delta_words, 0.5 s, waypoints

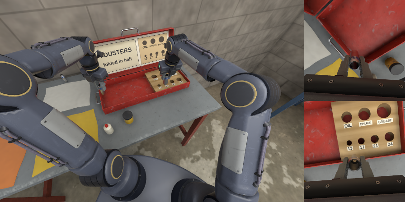R 81 451 523, -9 97 24, 95 1 33, 28. L -268 453 441, -1 100 -1, 95 0 -32, 23. Base. Camera 591, 0 79 61, 100 0 0

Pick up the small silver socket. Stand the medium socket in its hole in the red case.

R right 52 down 21 away 73 cw 8 tipright 1 close 28 L right 49 down 1 away 16 tipaway 0 close 22 B500500500
